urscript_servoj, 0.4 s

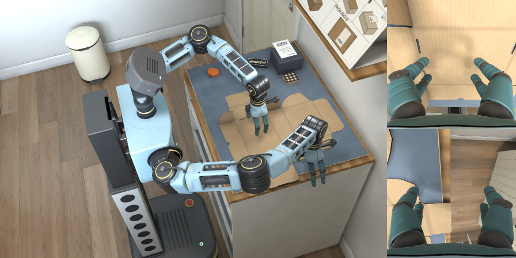R joints 107 29 -118 67 -75 83 -57, 585 -238 63, 0 -13 -99, 2 -99 13, 112, tips 19 -66 131, 19 66 131, -19 66 131, -19 -66 131. L joints 106 20 -109 90 -74 77 -23, 477 40 55, 0 0 -100, 2 -100 0, 80, tips 19 48 131, 19 -48 131, -19 -48 131, -19 48 131. Torso joints 623. Base. Camera 70 -973 1422, 9 61 -78, 96 -26 -10
servoj([1.8673, 0.5082, -2.0524, 1.1759, -1.3101, 1.4448, -1.0026]) # right
rq_move(0) # right
set_thumb([0.019, -0.066, 0.131]) # right
set_index([0.019, 0.066, 0.131]) # right
set_middle([-0.019, 0.066, 0.131]) # right
set_ring([-0.019, -0.066, 0.131]) # right
servoj([1.8539, 0.3426, -1.8986, 1.5749, -1.2995, 1.3446, -0.3977]) # left
rq_move(73) # left
set_thumb([0.019, 0.048, 0.131]) # left
set_index([0.019, -0.048, 0.131]) # left
set_middle([-0.019, -0.048, 0.131]) # left
set_ring([-0.019, 0.048, 0.131]) # left
set_torso([0.623])
set_base([0.000, 0.000, 0.0000])

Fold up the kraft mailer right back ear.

servoj([1.8443, 0.5004, -2.0631, 1.1749, -1.3255, 1.4232, -0.9925]) # right
set_index([0.019, 0.066, 0.132]) # right
servoj([1.8339, 0.3366, -1.9134, 1.5765, -1.3204, 1.3231, -0.3896]) # left
rq_move(71) # left
set_thumb([0.019, 0.049, 0.131]) # left
set_index([0.019, -0.048, 0.132]) # left
set_middle([-0.019, -0.048, 0.132]) # left
set_base([0.000, 0.000, 0.0002])
